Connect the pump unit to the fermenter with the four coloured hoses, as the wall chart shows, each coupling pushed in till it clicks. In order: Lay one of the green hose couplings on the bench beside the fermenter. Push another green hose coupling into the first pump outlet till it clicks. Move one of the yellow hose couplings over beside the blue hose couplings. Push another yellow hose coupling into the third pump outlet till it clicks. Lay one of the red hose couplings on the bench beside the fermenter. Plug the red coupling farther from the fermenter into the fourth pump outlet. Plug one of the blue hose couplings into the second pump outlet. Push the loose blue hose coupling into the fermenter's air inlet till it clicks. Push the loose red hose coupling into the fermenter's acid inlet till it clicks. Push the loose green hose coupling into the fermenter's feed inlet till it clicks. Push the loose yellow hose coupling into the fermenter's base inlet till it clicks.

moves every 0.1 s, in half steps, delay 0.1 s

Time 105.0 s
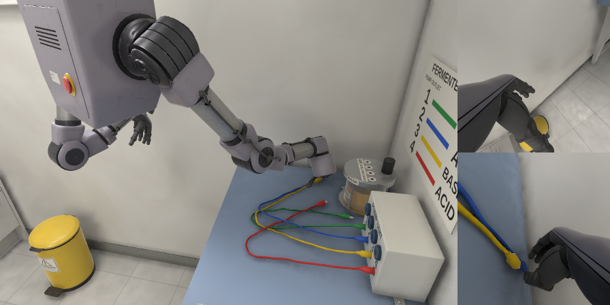C529 R587668501558573537462483591025t515527624i522567626m505567625r489540566l473538560e511597421 L403637518468588465480458412096t515512623i526395624m505394625r484394622l460398603e373608449

R501516498504500495500
R501508498502500497500t500501500i500496500m500498500
R498504499502500497500t500505500i499493500m500495500
R497502500m500495500
R497502500501500496500t500504500i499493499m500495500
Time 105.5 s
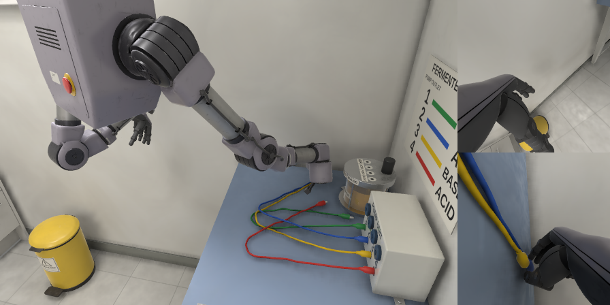C529 R587671500561569539462482591019t515529624i522562626m505564626r489540566l473538560e513595421 L403637518468588465480458412096t515512623i526395624m505394625r484394622l460398603e373608449

Rt500504500i499493499m500494500
R498502499502500497500t500504500i500495500
R500500500502500497500t500499500i500499500m500494500
R501500498502500497500m500494500
R498500499502500497500m500494500
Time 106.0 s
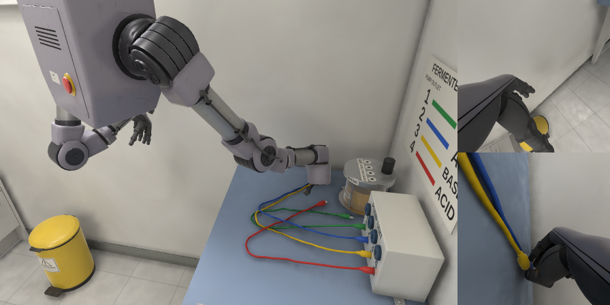C529 R587671500563566540461482590012t514531625i521559626m505556626r489540566l473538560e513596421 L403637518468588465480458412096t515512623i526395624m505394625r484394622l460398603e373608449

R498502499502500497500t501506499i500496499m500498499
R498500499502498497500t502515496i499492497m500496497r500500498l500500498
R500496500t502522493i499489496m500493495r500500497
R500490500t503523492i499487496m500491495l500500497
R499478502i499487495r500500497
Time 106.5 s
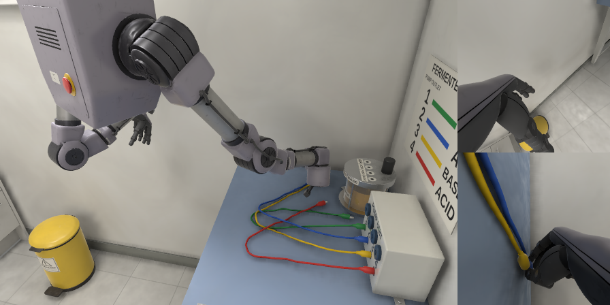C529 R587671500564564542460482590008t514533624i521557626m505554625r489540564l473538558e513596420 L403637518468588465480458412096t515512623i526395624m505394625r484394622l460398603e373608449

R500466500i499486495r500500497l500500498
R500460500i499485494l500500498
R500462500r500500497l500500498
R500476500
Rr500501497l500501498
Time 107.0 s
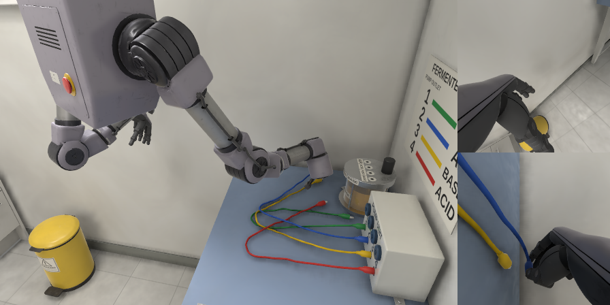C529 R586662500564564542460482590007t514533624i521558626m505553625r489540560l473538555e507601416 L403637518468588465480458412096t515512623i526395624m505394625r484394622l460398603e373608449

hold
R500500500
Rr500501498l500501498
R500498500500502500500
R500490500499504504500
R501478498501504513500
R506466492500510524500
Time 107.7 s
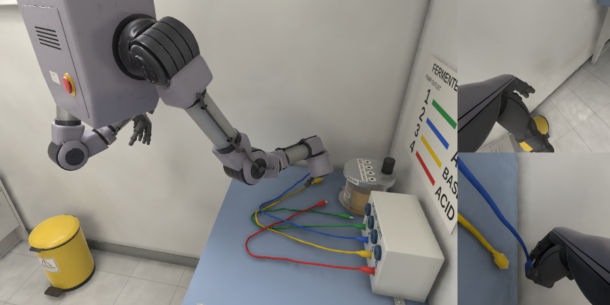C529 R586661500564565541462481590007t514533624i521558626m505553625r488542556l472540552e506602415 L403637518468588465480458412096t515512623i526395624m505394625r484394622l460398603e373608449

R512456484497520538500
R511452481499526546500
R511452481499530546500
R511454481499532546500
R511454481497536545500
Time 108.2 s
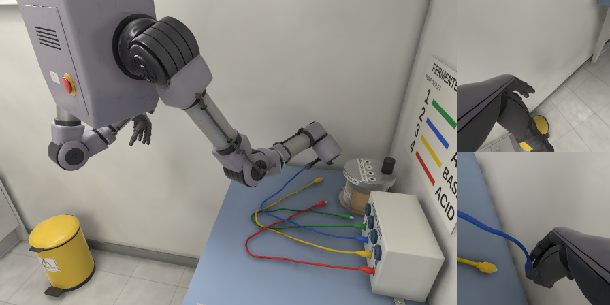C529 R588650496545584530486473595007t514533624i521558626m505553625r488542556l472540552e506602413 L403637518468588465480458412096t515512623i526395624m505394625r484394622l460398603e373608449

R513456479497538542500
R513458479499540539500
R510460480500544537500
R510460480500546534500i499485494m500493497r500501500l500501499
R510462480502546531500
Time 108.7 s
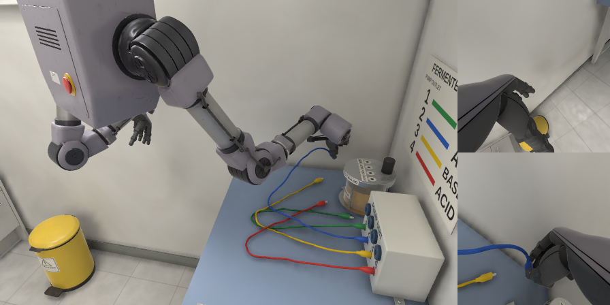C529 R590639490518597517531478593007t514533624i521557626m505553625r488542556l472540552e509601414 L403637518468588465480458412096t515512623i526395624m505394625r484394622l460398603e373608449

R513462479503548530500
R515464476504550525500
R516468477505550524500
R518472476507552520500
R522474474509554519500
